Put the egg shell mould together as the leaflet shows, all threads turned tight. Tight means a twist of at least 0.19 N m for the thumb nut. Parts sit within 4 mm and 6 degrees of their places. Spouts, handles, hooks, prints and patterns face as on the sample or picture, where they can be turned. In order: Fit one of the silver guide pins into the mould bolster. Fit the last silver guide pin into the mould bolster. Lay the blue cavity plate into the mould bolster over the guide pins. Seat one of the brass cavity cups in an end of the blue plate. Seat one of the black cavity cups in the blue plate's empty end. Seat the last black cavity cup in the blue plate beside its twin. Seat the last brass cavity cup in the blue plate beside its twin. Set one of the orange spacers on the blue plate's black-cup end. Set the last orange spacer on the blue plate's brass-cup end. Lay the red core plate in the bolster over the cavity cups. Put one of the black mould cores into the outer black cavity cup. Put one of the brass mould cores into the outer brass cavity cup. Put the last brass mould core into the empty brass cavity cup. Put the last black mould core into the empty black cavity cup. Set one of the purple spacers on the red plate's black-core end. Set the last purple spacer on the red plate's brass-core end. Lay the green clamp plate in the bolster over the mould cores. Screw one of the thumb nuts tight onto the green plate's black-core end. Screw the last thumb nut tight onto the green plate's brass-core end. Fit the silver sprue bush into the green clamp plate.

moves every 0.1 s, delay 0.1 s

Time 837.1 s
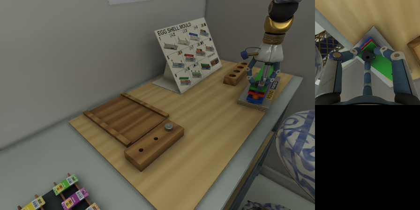C533 R591577399500600500528500596036t500474647i523513647m477513647e586456342

R500499500500449500500
R500500500500448500500
R500500500500448500500e508498504
R500500500500449500500
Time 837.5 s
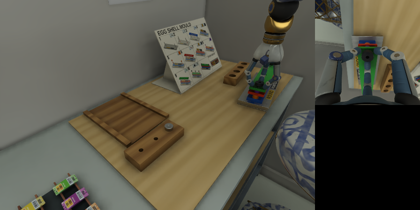C533 R591577400499600501451499587036t500474647i523513647m477513647e593454344

R500500500500449499500
R501499500500448499500
R500499500500448500500
R500500500500448500500
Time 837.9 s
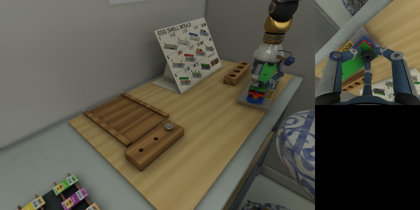C533 R591576400500600501401500516036t500474647i523513647m477513647e598453346

R500500500500449500500
R500500500500449500500
R500500500500448500500
R500500500500449500500
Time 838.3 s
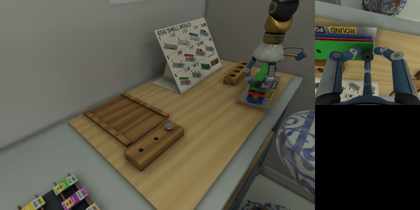C533 R591577400500600501414500449036t500474647i523513647m477513647e601453347

R500500500500449500500
R500499500500448500500e503500501
R500499500500452500500
R500500500500471500500
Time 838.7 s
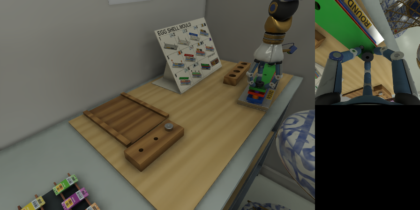C533 R591576400500600500486500401036t500474647i523513647m477513647e604452348

R501500500500490500500
hold
hold
hold
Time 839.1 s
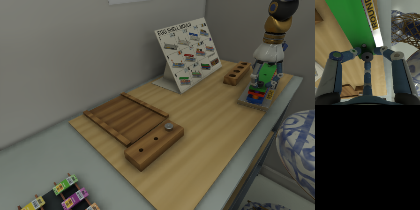C533 R591576400500600500503500400036t500474647i523513647m477513647e604452348

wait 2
Rt500506500i495497500m504497500
hold
Rt500506500i495497500m504497500
Rt500501500i495497500m504498500
Rt500503499i498499499m502499499
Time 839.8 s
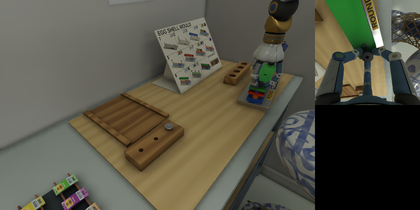C533 R591576400500600500503500400028t500479647i519511647m480511647e604452348

Rt500506497i494497497m506497497
Rt500510496i491495495m510495495
Rt500511495i489493494m511493494
R499500499500512500500t500510496
R499499499500533500500i489494495m510493495
R499499499500547500500
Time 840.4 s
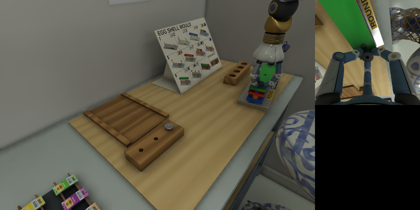C533 R591577400500600501488500401024t500480647i518509646m482511646e604452348

R499500500500551500500
R500499500500552500500
R499499500500552500500
R499500500500552500500
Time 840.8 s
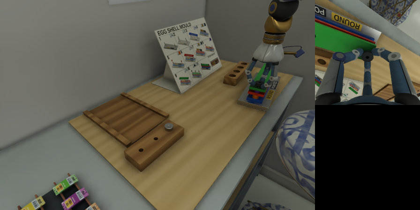C533 R591577400500600501416500446025t500480647i517510646m482510646e601453347

R499499500500552500500
R500499500500552500500e490502496
R500500500500551500500
R499499500500551500500
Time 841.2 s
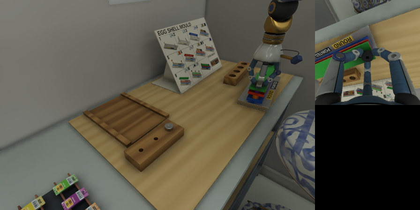C533 R591577400500600501403500523024t500480647i517510646m482510646e597453346

R500499500500552501500
R500500500500552500500
R500500500500552500500
R500499500500551500500e486503495
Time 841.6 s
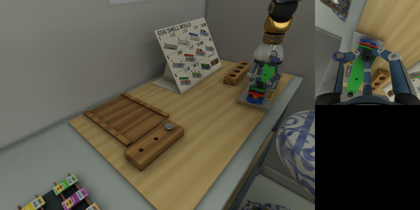C533 R591577400500600500448500586024t500480647i517510646m482510646e593454344

R500499500500552500500
R500500500500552500500
R500500500500551500500
R500499500500551500500
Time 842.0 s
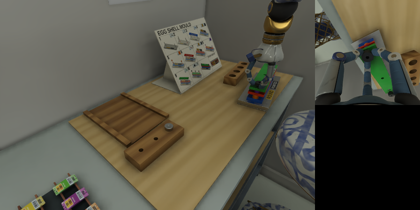C533 R591577400500600500516500599024t500480647i517510647m482511646e588456343

R501500499500552500500e481507494
R501500499500552500500
R500499499500552500500
R500500499500552500500
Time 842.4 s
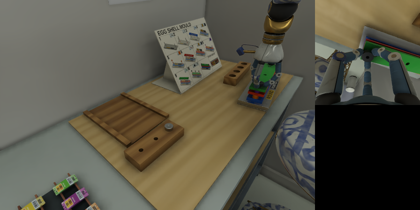C533 R591577400499600500582501558025t500480647i518510647m482511646e580459341

R500500499500551500500e475514494
R501500499500551499500
R501500499500552499500
R500500499500552500500
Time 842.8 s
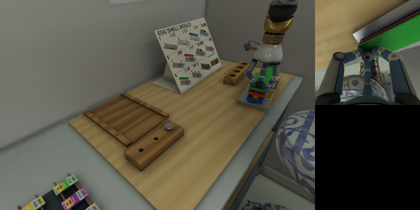C533 R591577400500600500598500482025t500480647i518510647m482511646e569465339

R500500499500552500500
R500500499500551500500
R500500499500551500500
R500499499500552500500i488494494m508493496e479523498
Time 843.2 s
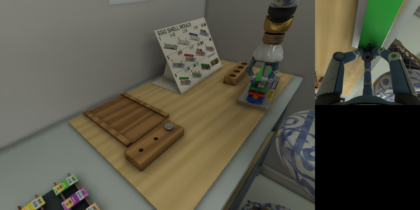C533 R591577400500600500556501417025t500480647i518510647m482511646e559472337

R500500499500552500500
R500500499500552500500
R500499499499552501500
R500500500499539501500
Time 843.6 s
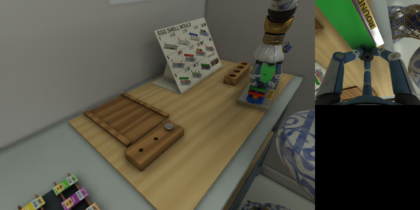C533 R591577399500600500479500402025t500480647i517510646m482510646e551482336

R500500500500518500500
Re497505499
hold
hold
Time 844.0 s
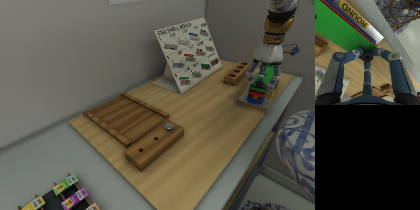C533 R591577399500600500454500411025t500480647i517510646m482510646e548486336

Rt500505498i494497497m505497498
Rt500501500i499500500m501500500
Rt500499500i501500500m499500500
Rt500498500i501501500m498501500
Rt500498500i502501500m498501500
Rt500497500i502501500m498501500
Rt500497500i503502500m498501500
Rt500497500m498501500
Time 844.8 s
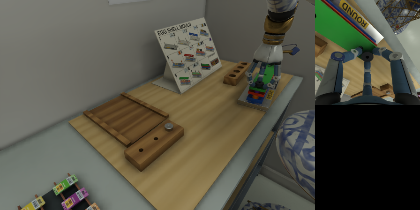C533 R591577399499600500454500411032t500476647i520511647m479512647e548486336

Rt500498499
Ri501501500m499501500
R500499500500488500500
R500499500500467500500
R500500500500453500500
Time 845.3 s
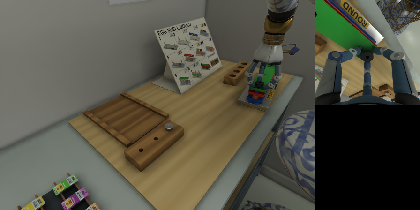C533 R591577399499600500468500405036t500473646i523513647m477513647e550483336

R500500500500449500500
R500500500500449500500
R500500500500448500500e516482501
R500499500500448500500
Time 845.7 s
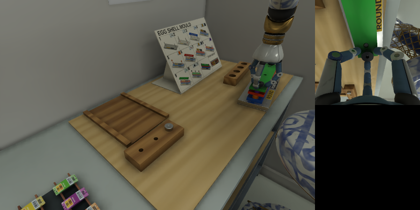C533 R591577399499600500535500406037t500473646i523513647m477513647e556476337

R500499500500448500500
R501500500500448500500
R500500500500449500500
R500499500500449500500
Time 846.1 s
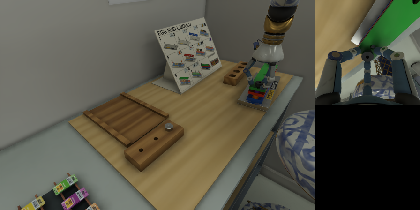C533 R591577399499600500592500460037t500473646i523513647m477513647e565468338

R500499500500449500500
R500500500500448500500e521487504
R500500500500448500500
R500500500500449500500
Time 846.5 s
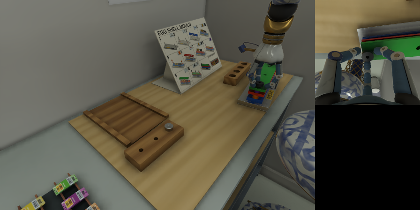C533 R591577399500600500588500547037t500473646i523513647m477513647e578460341

R500499500500449500500
R500499500500448500500
R500500500500449500500e516494505
R500500500500449500500
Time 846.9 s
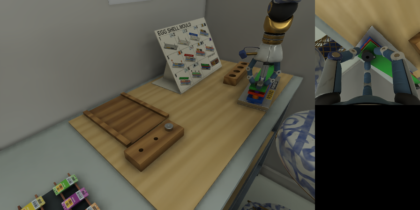C533 R591577400500600500528500596037t500473646i523513647m477513647e586456343

R500500500500449500500
R500500500499448500500
R500500500499448500500
R500499500500449500500
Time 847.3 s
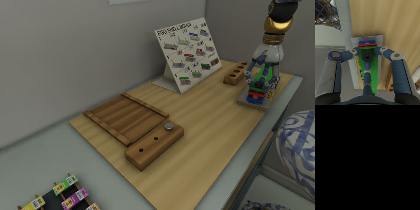C533 R591577400500600500460500592037t500473646i523513647m477513647e592455344

R500499499500449500500e508498502
R500500500500448500500
R500500500500448500500
R501500500500449500500
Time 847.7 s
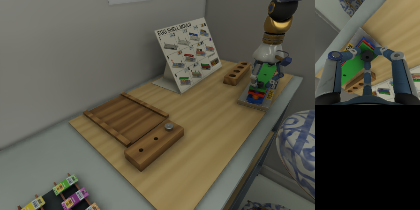C533 R591577400500600501406500535037t500473646i523513647m477513647e596453346

R500500500500448500500
R499500500500448500500
R500499500500449500500
R501499500500449500500
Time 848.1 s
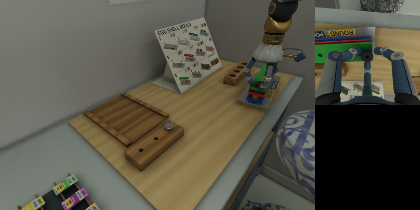C533 R591577400500600501409500458037t500473646i523513647m477513647e600453347

R500500500500449500500
R500500500500448500500e503500501
R500500500500448500500
R500500500500460500500
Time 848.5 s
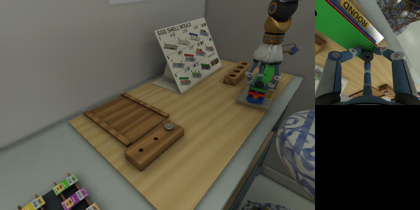C533 R591577400500600500477500403037t500473646i523513647m477513647e603453348

R500500500500482500500
hold
R500500500500500500500
hold
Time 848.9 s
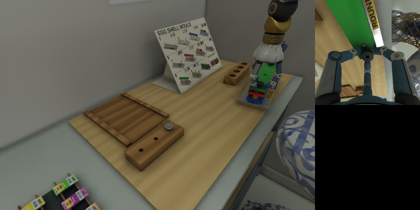C533 R591577400500600500503500400037t500473646i523513647m477513647e604453348

R500499500500500500500
hold
R500500500
hold
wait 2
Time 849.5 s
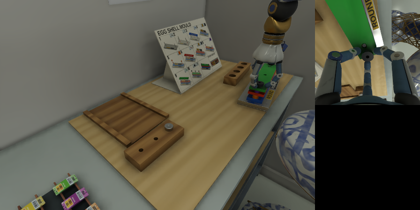C533 R591577400500600500503500400037t500473646i523513647m477513647e604453348

Rt500504500i495497500m504498500
hold
Rt500504500i495497500m504498500
Rt500504500m504497500
Rt500504500i500500499m504497500
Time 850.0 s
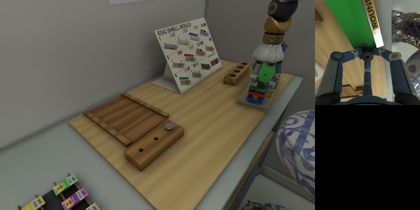C533 R591577400500600500503500400028t500478646i519511647m481511647e604453348

Rt500501500i498498499m501499500
Rt500503498i493496497m505497497
Rt500505498i489494496m508496496
R500500500500512500500t500506498
R500500500500533500500t500505498i491495496
R500500500500547500500
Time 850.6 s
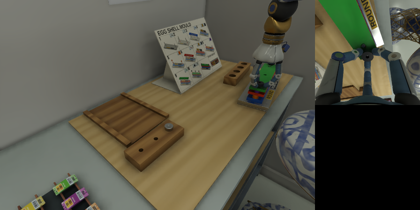C533 R591577400500600500479500402025t500479646i518510647m483510646e603453348

R500500500500551500500t500506497i490495495m508495496
R500500500500552500500t500507497i489494495m509494495
R500500500500552500500t500508497i488494495m511494495
R500499500500552500500
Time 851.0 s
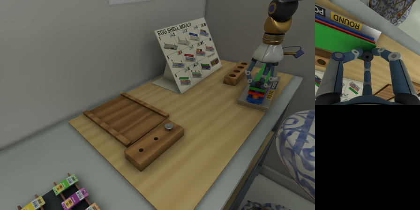C533 R591577400500600501421500438025t500479646i518510647m483510646e601453347

R500499500500552500500
R500500500500552500500e489502497
R500500500500551500500
R500500500500551500500
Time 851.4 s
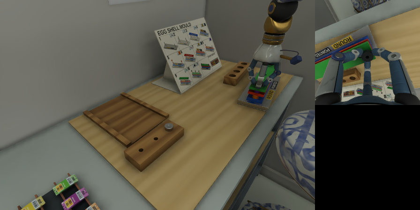C533 R591577400500600501401500513025t500479646i517510647m482510646e598453346

R500500500500552500500
R500500500500552500500
R500500499500551500500
R500500499500551500500e486503495
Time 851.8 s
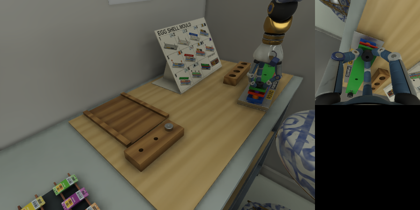C533 R591577400500600500449500586025t500479646i517510647m482510646e593454345

R500500500500552500500
R500500500500552500500
R500500499500551500500
R500500499500552500500
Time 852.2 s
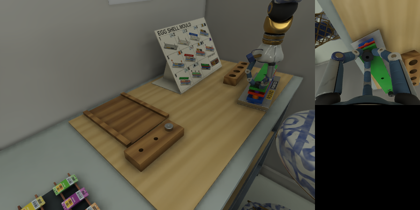C533 R591577400500600500526500597025t500480646i517510647m482510646e586456343

R500500500500552500500e480508494
R500500500500552500500
R500500500500551500500
R500500500500551500500
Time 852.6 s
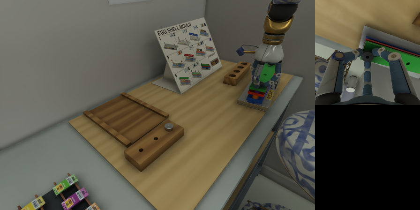C533 R591577400500600500582500557025t500480646i517510647m483510646e579459341

R500500499500552500500e475514494
R500500500500552500500
R500500500500552500500
R500500500500551500500
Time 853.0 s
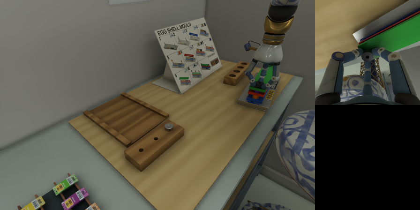C533 R591577399499600500596501472025t500479646i518510647m483510646e566467339

R500500500500552500500
R500500500500552500500
R500500500500552499500e477522496
R500500500500551499500
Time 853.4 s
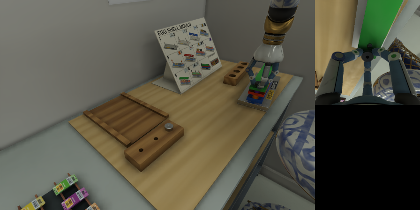C533 R591577399499600500555500417025t500479646i518510647m483510646e559472337

R500500500500552500500
R500500500500552501500e483522499
R500500500500551500500
R500500500500539500500
